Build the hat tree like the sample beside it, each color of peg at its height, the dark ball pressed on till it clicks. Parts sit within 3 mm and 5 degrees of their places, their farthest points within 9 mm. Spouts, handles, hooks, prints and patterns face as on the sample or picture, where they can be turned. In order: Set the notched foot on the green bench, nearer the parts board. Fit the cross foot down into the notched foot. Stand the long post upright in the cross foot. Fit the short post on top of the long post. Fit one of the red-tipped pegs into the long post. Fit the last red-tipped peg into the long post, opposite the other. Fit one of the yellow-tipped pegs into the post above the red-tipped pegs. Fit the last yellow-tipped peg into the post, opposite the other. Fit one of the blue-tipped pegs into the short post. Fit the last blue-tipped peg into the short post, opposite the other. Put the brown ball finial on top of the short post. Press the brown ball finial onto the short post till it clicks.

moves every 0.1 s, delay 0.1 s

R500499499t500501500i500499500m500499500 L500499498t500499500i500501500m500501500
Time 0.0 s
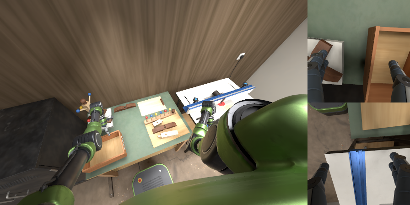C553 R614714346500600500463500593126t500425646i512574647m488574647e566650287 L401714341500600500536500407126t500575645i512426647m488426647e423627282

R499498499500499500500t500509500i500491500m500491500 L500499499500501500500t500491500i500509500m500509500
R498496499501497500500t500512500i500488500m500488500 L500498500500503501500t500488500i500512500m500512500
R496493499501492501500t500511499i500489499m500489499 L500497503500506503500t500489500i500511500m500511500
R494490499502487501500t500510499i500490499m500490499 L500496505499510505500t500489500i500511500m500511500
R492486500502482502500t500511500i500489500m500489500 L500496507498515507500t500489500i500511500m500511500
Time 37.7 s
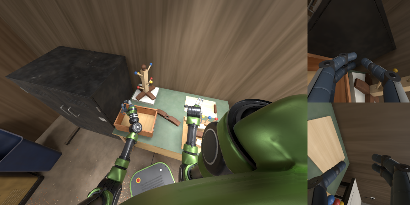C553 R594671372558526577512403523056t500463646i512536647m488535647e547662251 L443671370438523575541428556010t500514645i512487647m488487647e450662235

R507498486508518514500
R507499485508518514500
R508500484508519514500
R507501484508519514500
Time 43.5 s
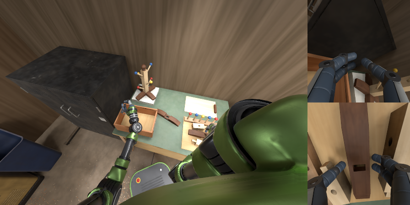C553 R610713322499600500472500404056t500463646i512536647m488535647e537661253 L443670370438523575541428556010t500514645i512487647m488487647e450662235

Rt500505500i500496500m500495500
Ri500495500
Rt500505500i500495500m500494500
Rt500505500i500495500m500494500
Rt500506500i500494500m500494500
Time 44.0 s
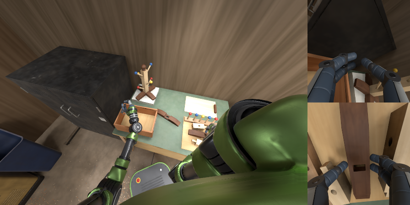C553 R610713322499600500472500404044t500469646i512531647m488530647e537661253 L443670370438523575541428556010t500514645i512487647m488487647e450662235

Rt500506500i500494500m500499500
Rt500506498i500495499m500494498
R500500499t500520493i500486496m500484495
Rt500531486i500476491m500474491
Rt500535484i500473490m500471490
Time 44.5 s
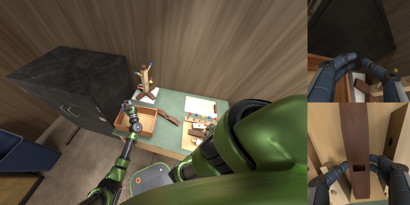C553 R610714322499600500472500404039t500472645i512528647m488528647e537661253 L443671370438523575541428556010t500514645i512487647m488487647e450662235

Rt500533485
Ri500472490m500471489
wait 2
R499496499
R499492499
R500485499
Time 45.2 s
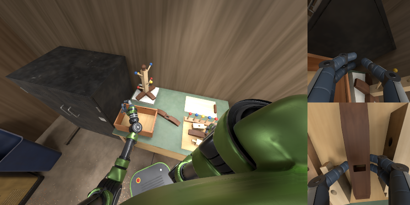C553 R610713322499600500472500404038t500473645i512528647m488528647e537661253 L443671370438523575541428556010t500514645i512487647m488487647e450662235

R500478499
R499469499501498500500
R497464500502496500500
R493462501504492500500
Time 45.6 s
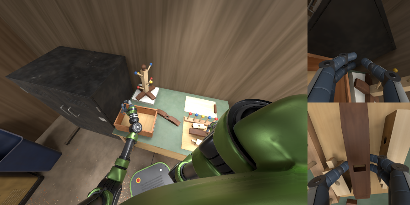C553 R610704322500600501473501404038t500473645i512528647m488528647e537661253 L443670370438523575541428556010t500514645i512487647m488487647e450662235

R490463503506488500500
R485465505508484500500
R482467506510481500500
R478468508511479500500
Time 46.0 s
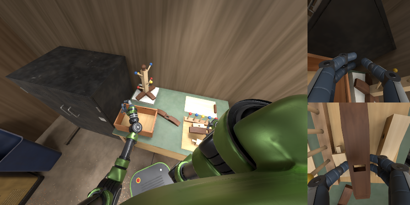C553 R605692324499600509490509401038t500473645i512528647m488528647e536661253 L443670370438523575541428556010t500514645i512487647m488487647e450662235

R475468510511478500500
R471469513511478499500
R468471516511478499500
R465473520510477498500
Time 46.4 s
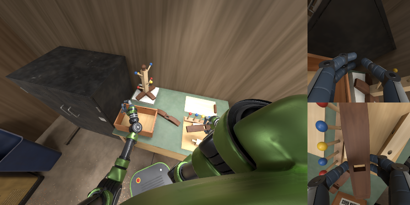C553 R596682329496598522516522404038t500473645i512528647m488528647e536661252 L443670370438523575541428556010t500514645i512487647m488487647e450662235

R462476524509477498500
R458480530508477498500
R455485534506477498500
R451490538504478498500
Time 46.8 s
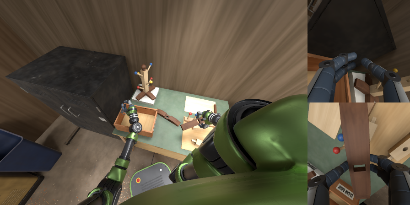C553 R582675339492595529542529414038t500473645i512528647m488528647e539661251 L443670370438523575541428556010t500514645i512487647m488487647e450662235

R449496541502479498500
R447505542499480497500
R447513541496482497500
R447522538494484496500
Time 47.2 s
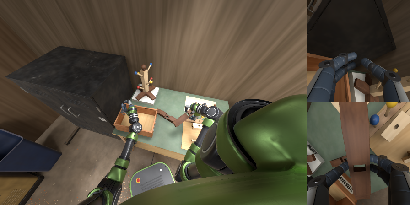C553 R564676354489596526562527427038t500473645i512528647m488528647e546662256 L443670370438523575541428556010t500514645i512487647m488487647e450662235

R448529535492486495500
R449535532490488494500
R451539529488489494500
R457541524488490494500
